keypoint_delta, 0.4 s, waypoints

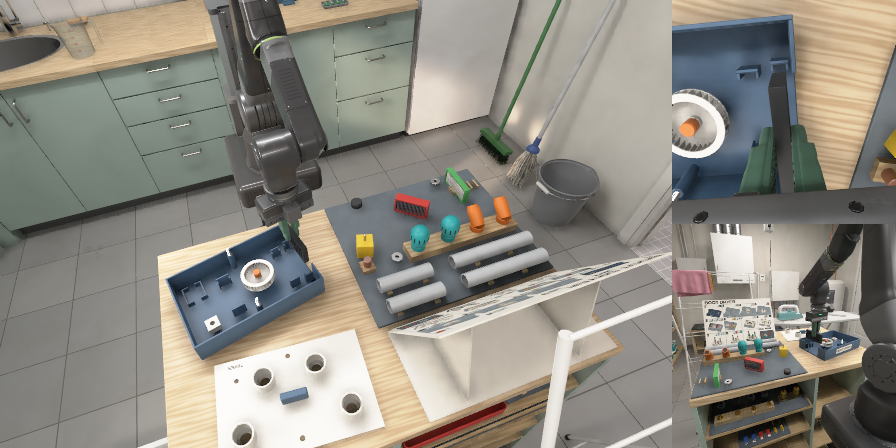R -136 682 589, 0 100 0, 85 0 53, 11. Base. Camera 800, -4 74 67, 100 5 0

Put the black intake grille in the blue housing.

R499527501509499506491499494 B501500500
